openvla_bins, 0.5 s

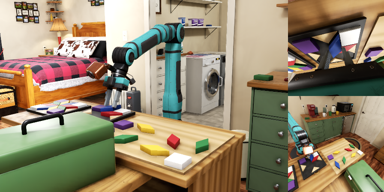R -147 36 1280, -24 96 -15, 81 11 -58, 37. Camera 1250, -2 -98 -22

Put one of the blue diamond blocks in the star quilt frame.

128 135 130 128 128 128 62
